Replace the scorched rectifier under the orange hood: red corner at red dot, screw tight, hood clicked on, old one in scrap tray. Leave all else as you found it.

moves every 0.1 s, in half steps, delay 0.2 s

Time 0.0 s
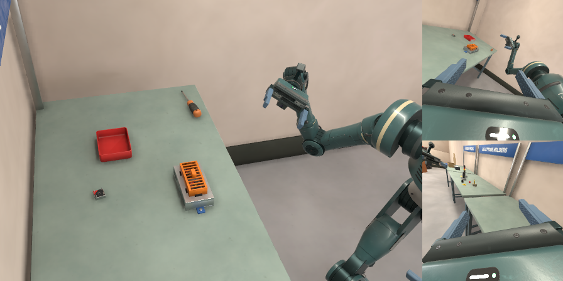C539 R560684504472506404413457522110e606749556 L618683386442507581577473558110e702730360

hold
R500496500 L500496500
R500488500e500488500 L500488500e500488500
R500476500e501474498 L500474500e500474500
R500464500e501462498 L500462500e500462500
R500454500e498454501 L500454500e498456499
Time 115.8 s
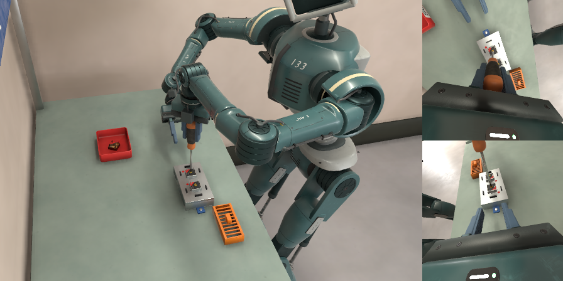C539 R486731527525550417404500471040e502678637 L493706500499600500586501448029e531654435

L500508500500614500500
L500508500500614500500
L500508500500614500500
L500508500500614500500
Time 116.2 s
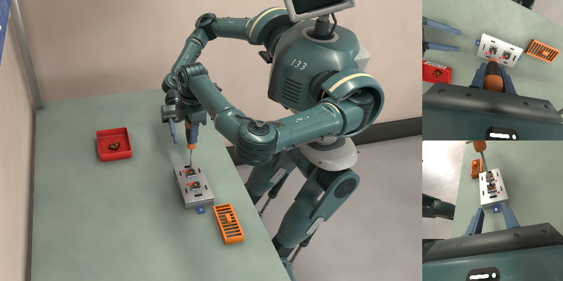C539 R486731527525550417404500471040e502678637 L492706500500600500510500400029e531655435

L500508500500606500500
L501508498500568500500
hold
hold
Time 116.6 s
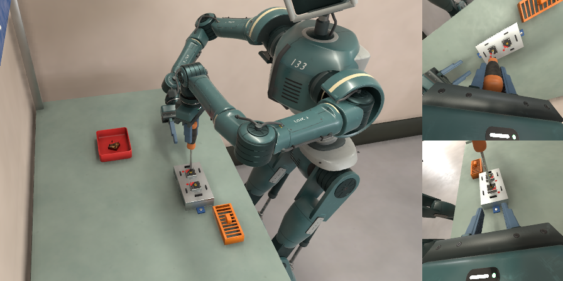C539 R486731527525550417404500471040e502678637 L492706500500600500444500417029e531655436

hold
L500498500e499488502
L501488498500494500500e499484502
L501486498500456500500
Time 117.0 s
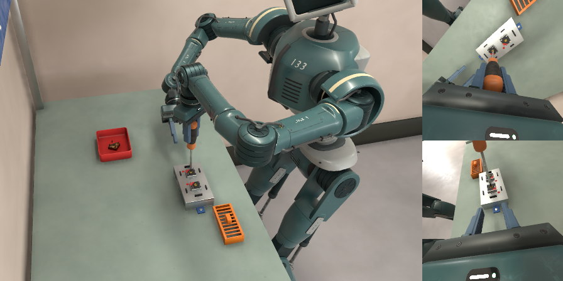C539 R486731527525550417404500471040e502678637 L492706500500600500442500418029e531655435

L501492498500414500500
L500500500501392498500
L500500500501388498500
L502500501501388498500
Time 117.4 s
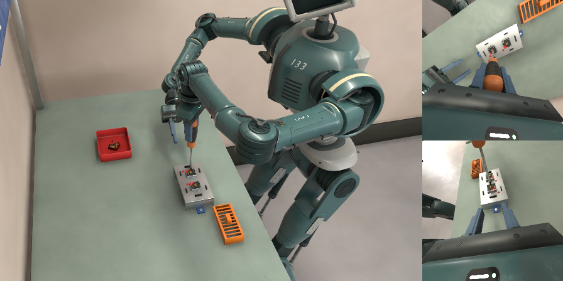C539 R486731527525550417404500471040e502678637 L492705500500600500481500402029e531653435

L502500501501388498500
L500500500499388498500
L500500500499388498500
L502498501500388500500
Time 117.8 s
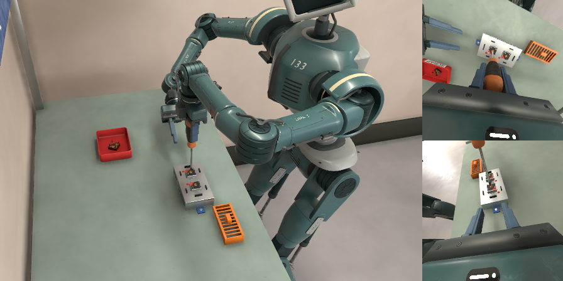C539 R486731527525550417404500471040e502678637 L493705500500600501560500420029e531653435

L502498501500388500500
L500500500501388498500e499490502
L500500500501388498500
L500500500498388499500
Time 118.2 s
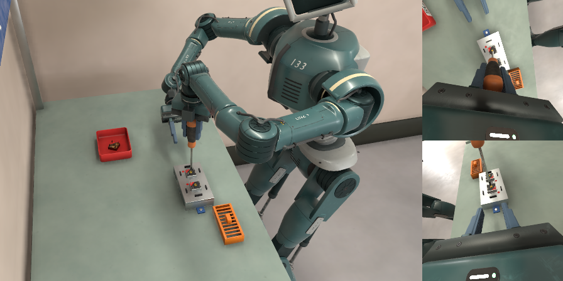C539 R486731527525550417404500471040e502677637 L493705500500600500600500501029e531651435

L502500501498388499500
L499500502501388498500
L499500502501388498500
L500500500500388500500
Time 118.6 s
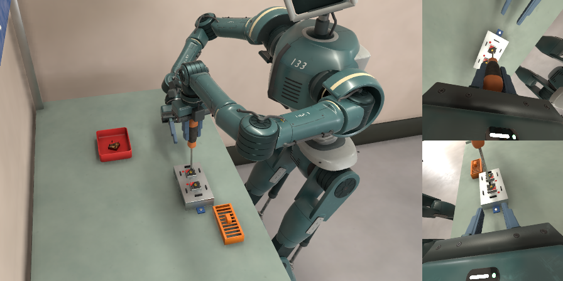C539 R486731527525550417404500471040e502677637 L493705500500600500574500567029e531650435

L500498500498390499500e502484501
L500498500499388498500
L499500502501388498500
L499500502500388500500
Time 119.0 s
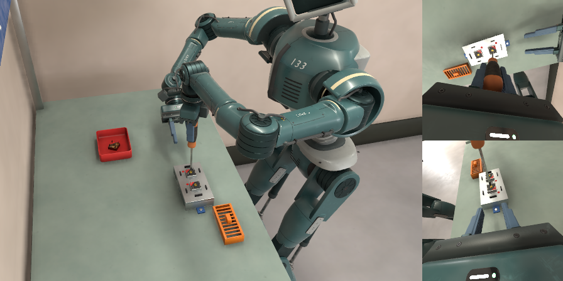C539 R486731527525550417404500471040e502678637 L493705500500600500501500600029e531648436

L500500500500392500500
L499504502501418498500
L500510500501450498500
L500512500500490500500
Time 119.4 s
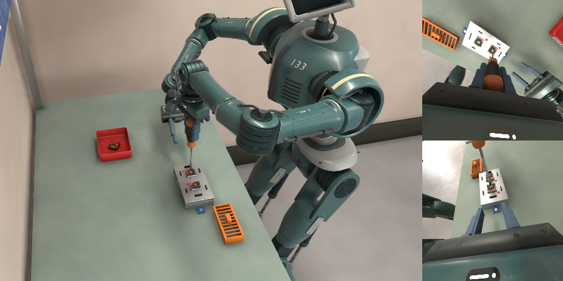C539 R486731527525550417404500471040e502678637 L493705501500600500426500567029e531647436

L500512500500526500500
L502508501500562500500
L502508501500588500500
L502508501502600501500
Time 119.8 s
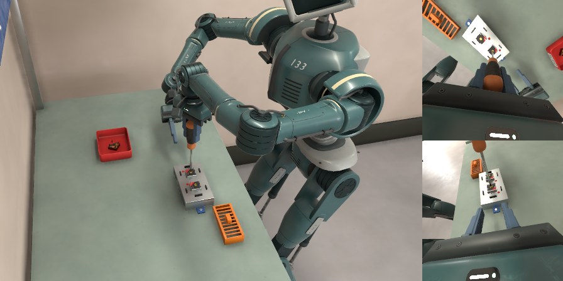C539 R486730527525550417404500471040e502678637 L493706500500600499430500572029e531648436

L500508500502602501500
L500508500502602501500
L500508500502602501500
L500508500502600501500
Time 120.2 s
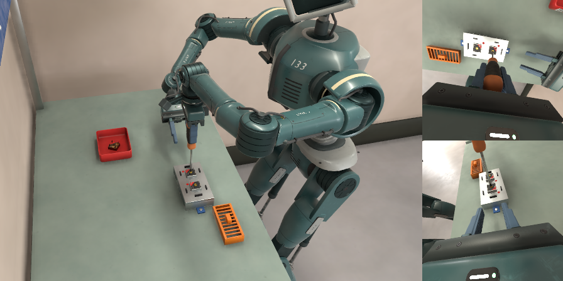C539 R486731527525550417404500471040e502678637 L493706500499600499495501600029e531649436

L500508500502600501500
L500506500502602501500
L500506500502602501500e501506498
L500506500500602500500
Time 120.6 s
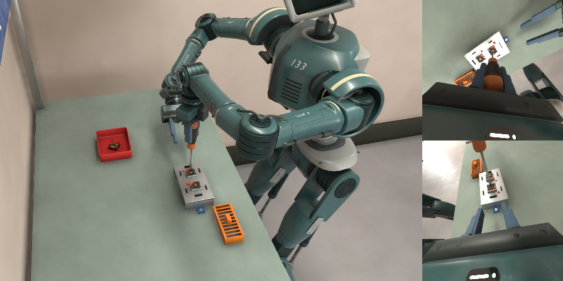C539 R486731527525550417404500471040e502678637 L493707500499600500570501571029e531651435

L500506500500602500500
L500506500500602500500
L501506498502596501500
L501506498502562499500
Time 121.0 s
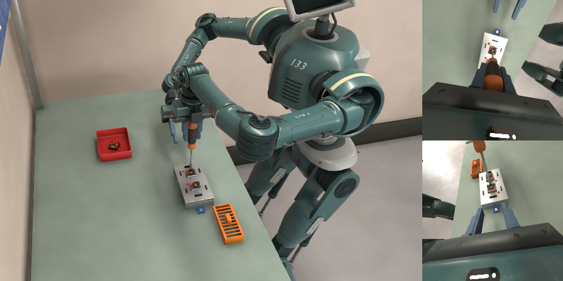C539 R486731527525550417404500471040e502678637 L493707500499600500599501515029e531652435

hold
hold
hold
L502506501500540500500
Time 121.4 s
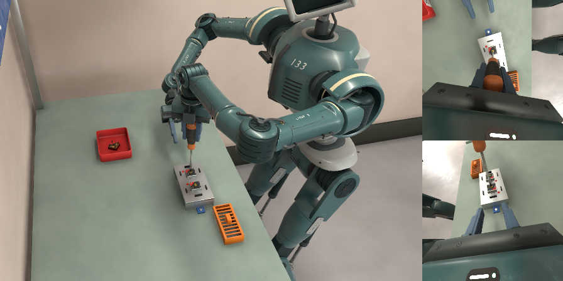C539 R486731527525550417404500471040e502678637 L492707500500600501598501480029e531652435

L502506501500578500500
L501506502500592500500
L501506502500588500500
L500506500500558500500
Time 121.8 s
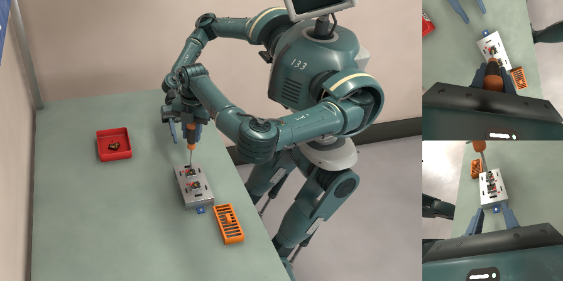C539 R486731527525550417404500471040e502678637 L493707500499600501582501442029e531653435

L500506500500526500500
hold
hold
R496490501498502499522 L500502500500490500500
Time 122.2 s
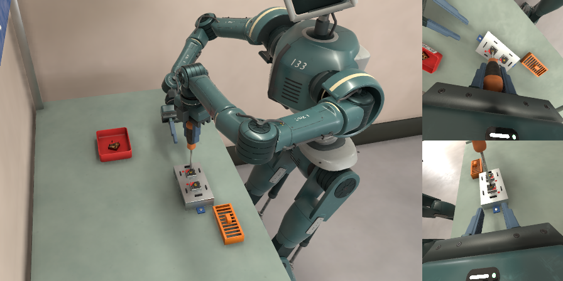C539 R486731527525550417404500471040e502678637 L493707500500600501566501425029e531653435

R492474500496502499500 L500496500500476500500
R485450500492504500500 L500486500500478500500
R478426498490506499500 L500474500500486500500
R473408499488508499500 L502474501
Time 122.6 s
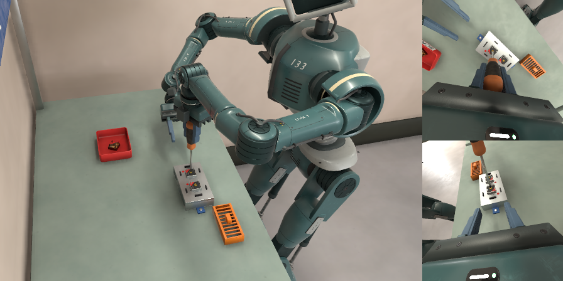C539 R485727527524548416404500472060e503676638 L493706500500600500574501432029e531653435

R470398497487508496500 L500476500
R467394499485508496500 L496474501502504501500
R467394499484508497500 L491470502503508503500e502480501
R470400497484508497500 L483472501507514506500
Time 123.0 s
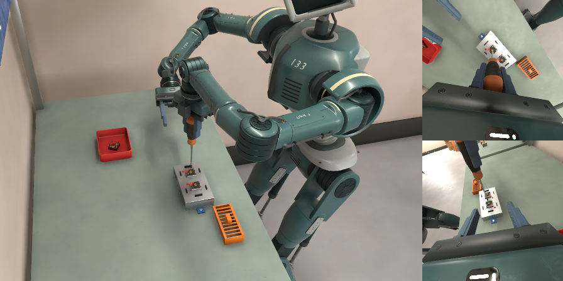C539 R478704526519539410402500479062e504671641 L492700500499600501576501435029e531650435

R473408492486508498500e496478501 L477478502512520508500
R480432484490506499500 L472488502514526508500
R488456478492504498500 L470492504516528511500
R495480474 L469494506516530511500
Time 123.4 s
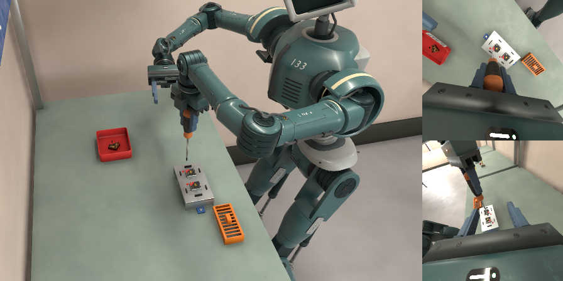C539 R473686525515531406401499484062e504667641 L489695501496600508567508427029e532649434

R499496475 L469494506516530511500
R502504480 L469494506516528509500
R501504488 L469492506519528507500
L472492504519528506500
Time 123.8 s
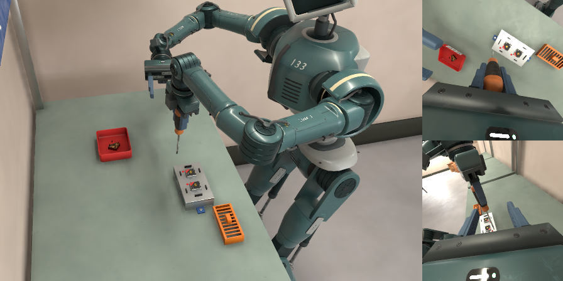C539 R472682520515528405401500485062e501668638 L482694502491598520548522415029e533653432

L474494505517528505500
L477494506515526504500
L482494505513522504500
L487496502510514503500
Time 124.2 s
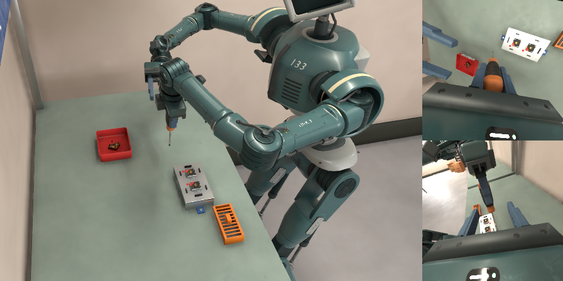C539 R472683519515528405401500485062e500668638 L476693503493594535529535411029e533657433

L493498502
L498500501502502501500
hold
hold
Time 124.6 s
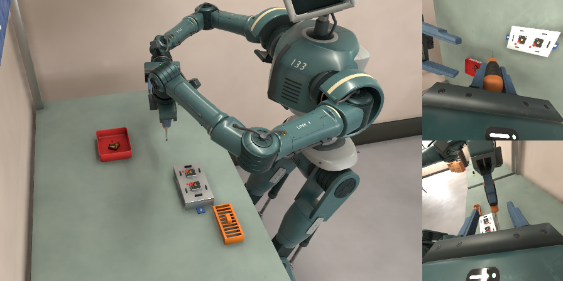C539 R472683519515528405401500485062e500668638 L473692504495591541520541411029e532658433

hold
hold
R500502492500498500500
R503504484499496498500
R504508472499494496500
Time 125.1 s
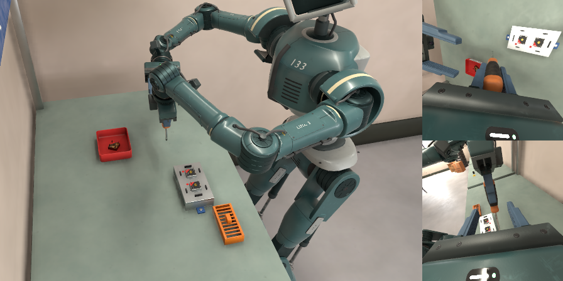C539 R472683518516528405401500484062e500668637 L473692504495591541520541411029e532658433

R503510461500494494500
R506512452499496496500
R509514448499498498500
R511514449
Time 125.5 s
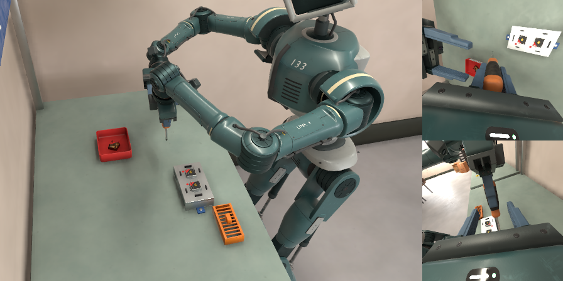C539 R473685511520527406402504480062e495671631 L473692503495591541520541411029e532658433

R509514453
R506510464
R504506478
R503502490
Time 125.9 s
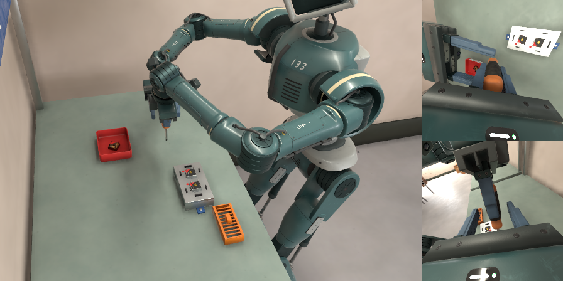C539 R476688500520526406402504480062e491673624 L473692503495591541520541411029e532658433

R501502496
hold
R500500500500500500460
R499500502500500500460
